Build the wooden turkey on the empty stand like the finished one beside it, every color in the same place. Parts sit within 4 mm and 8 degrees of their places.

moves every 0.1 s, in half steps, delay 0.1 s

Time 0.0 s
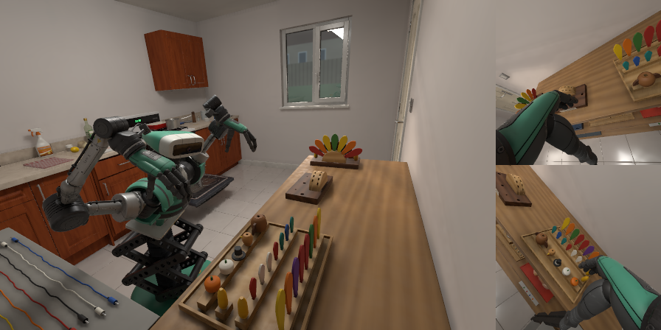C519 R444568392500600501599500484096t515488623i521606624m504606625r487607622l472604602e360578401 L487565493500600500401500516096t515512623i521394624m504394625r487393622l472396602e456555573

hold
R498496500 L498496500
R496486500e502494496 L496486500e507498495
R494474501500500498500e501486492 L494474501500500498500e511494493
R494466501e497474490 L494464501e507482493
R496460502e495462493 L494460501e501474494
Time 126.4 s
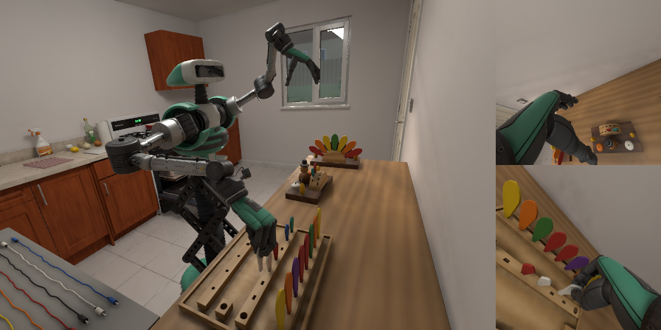C519 R504595369493598483589499455000t515538624i522553625m506553625r490541558l479540553e406543418 L556502505499600500402500522096t515512623i521394624m504394625r487393622l472396602e521506577

R532440567513502492500r500501499l500501498
R541466588517502490500
R546484595519500490500
R546496597519502490500r499501499
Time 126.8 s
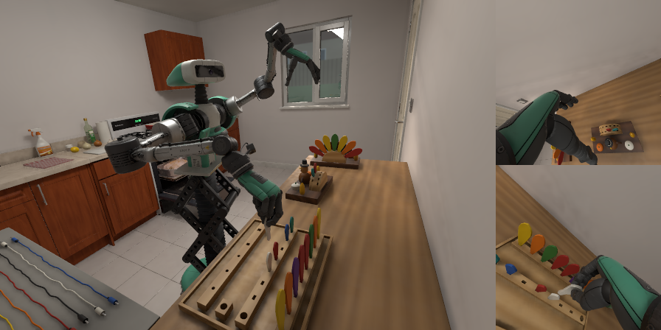C519 R511585384498600493589498454000t515538624i522553625m506553625r490542557l478541551e407543418 L556502505500600500402500522096t515512623i521394624m504394625r487393622l472396602e521506577

R546498597519502490500e517498494
R546500597519502490500e519500494
R546500597519502490500
R546498597519502488500
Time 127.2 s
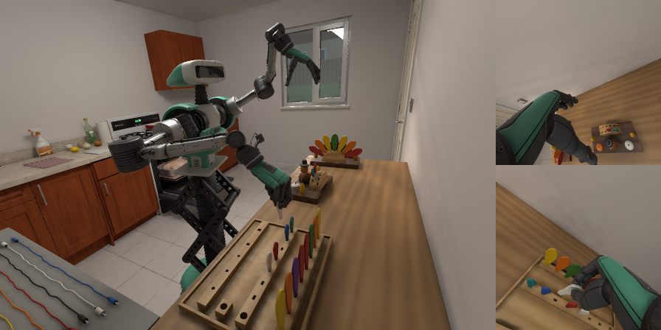C519 R521584405506600506588498452000t515538624i522553625m506553625r490542556l478542551e410542417 L556502505499600500402500522096t515512623i521394624m504394625r487393622l472396602e521506577

R544502599519502490500
R546500597519502490500t501522490r500501500
R546500597519502488500
R546500597519502488500
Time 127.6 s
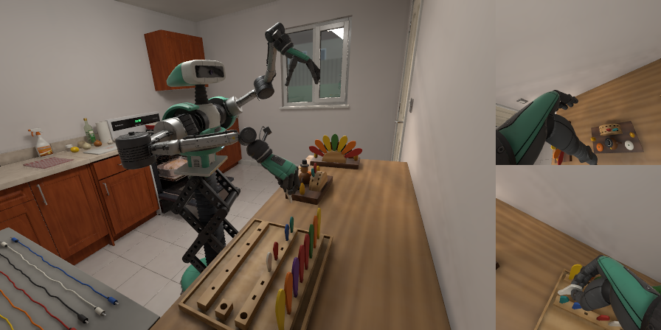C519 R531584427514597519587497451000t515537624i522553625m506553625r490543556l478542551e417539415 L556502505500600500402500522096t515512623i521394624m504394625r487393622l472396602e521506577

R546500597519502488500
R546500597519502488500
R546500597519502488500e560480495
R546500597519502490500e564478498
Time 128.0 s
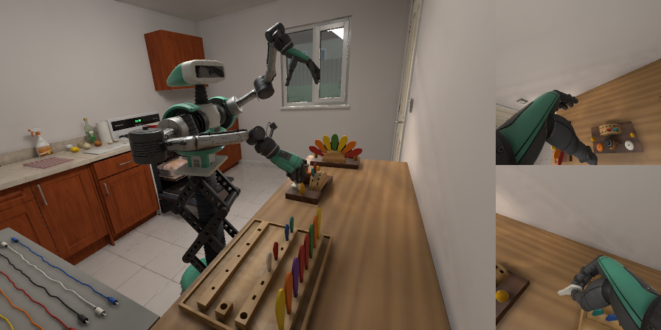C519 R541585448523592532586497449000t514537623i522553625m506553625r490543556l478542551e427536413 L556502505500600500402500522096t515512623i521394624m504394625r487393622l472396602e521506577

R546498595519502488500e569480502
R544502595519502488500e573484507
R546502597519502488500
R546510595519502490500
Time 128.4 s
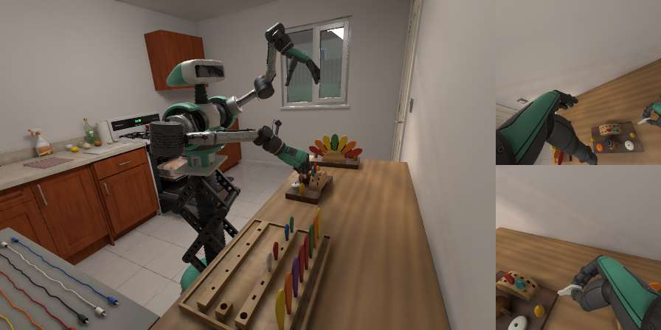C519 R551585469530585544585497448000t514537623i522553625m506553625r490543556l478542551e442532414 L556502505500600500402500522096t515512623i521394624m504394625r487393622l472396602e521506577

R543522589519502490500
R532548569513502490500
R521570542507502495500e551532518
R513566525504502498500e536526514
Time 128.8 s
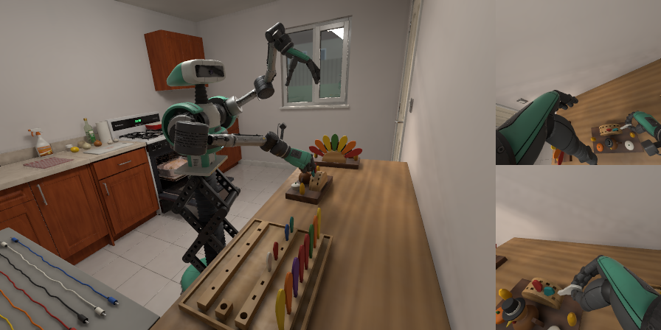C519 R559592486535578552585497447000t514537623i522553625m506553625r490543556l478542551e458534418 L556502505500600500402500522096t515512623i521394624m504394625r487393622l472396602e521506577

R510546517e526522511
R505522509e515514508
Re504502502
R500500500
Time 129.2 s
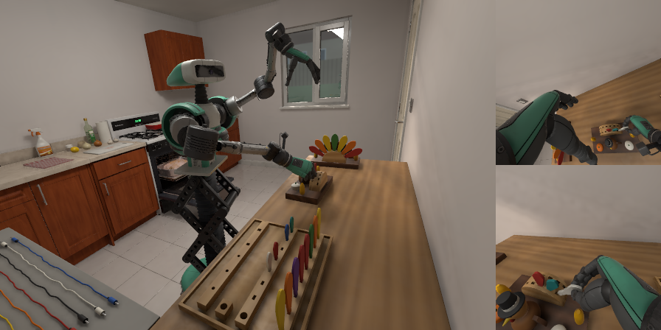C519 R561600490536577553584497446000t514537623i522553625m506553625r490543556l478542551e464539420 L556502505500600500402500522096t515512623i521394624m504394625r487393622l472396602e521506577

hold
Rt501522491
R500500500
R500502502498500498500
R501504506
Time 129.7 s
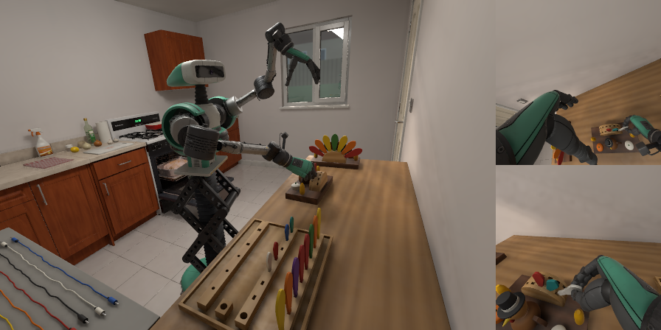C519 R561600490536577553584497446000t514537623i522553625m506553625r490543556l478542551e464538420 L556502505500600500402500522096t515512623i521394624m504394625r487393622l472396602e521506577

R503504506498502498500
R505504505
R503506508
R503506508
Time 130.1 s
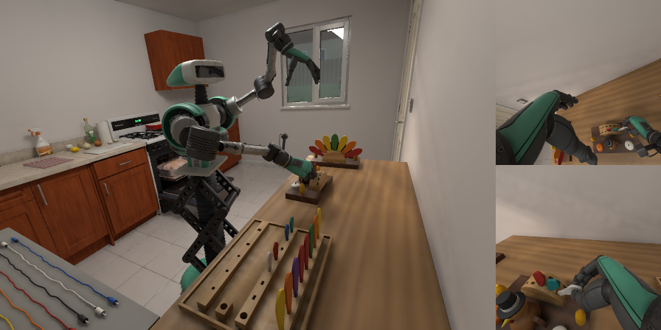C519 R561601491537577551584496446000t514537624i522553625m506553625r490543556l478542551e466539421 L556502505500600500402500522096t515512623i521394624m504394625r487393622l472396602e521506577

R505506507
R505506505
R503506508
R503506508
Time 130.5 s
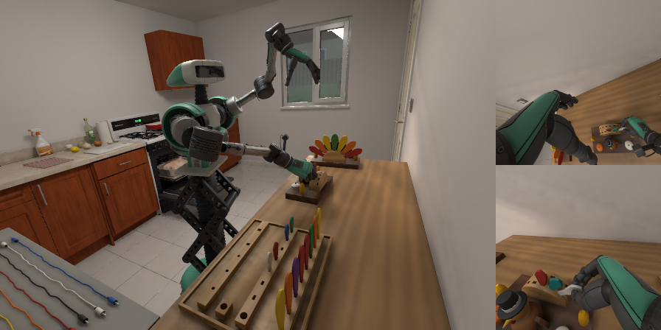C519 R562603492538577551584496445000t514537624i522553625m506553625r490543556l478542551e467540422 L556502505500600500402500522096t515512623i521394624m504394625r487393622l472396602e521506577

R505506507
R505506505
R503506508
R503506508
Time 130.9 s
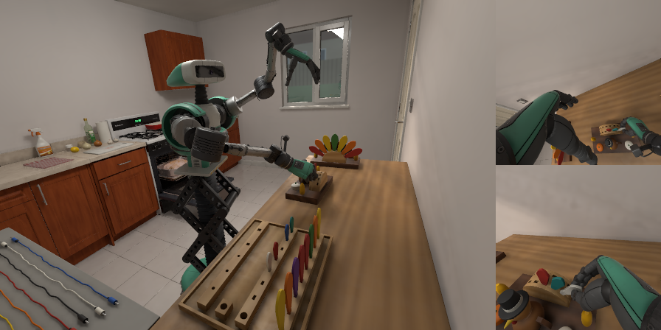C519 R563604494538577551584496446000t514537624i522553625m506553625r490543556l478542551e469541423 L556502505500600500402500522096t515512623i521394624m504394625r487393622l472396602e521506577

R503506508
R505506507
R505506505
R502502504
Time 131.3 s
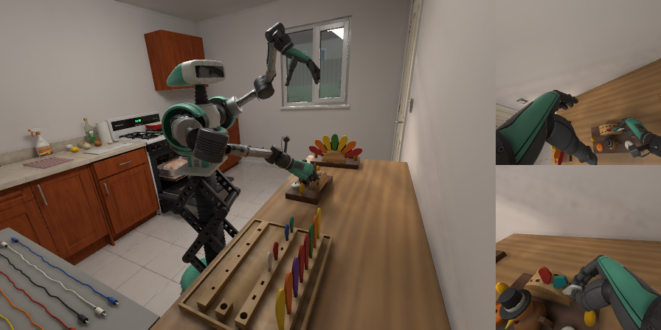C519 R564606495537577551584496446000t514537624i522553625m506553625r490543556l478542551e471542424 L556502505500600500402500522096t515512623i521394624m504394625r487393622l472396602e521506577

hold
Rt500522492
hold
Rt500517494i499491496m500492495
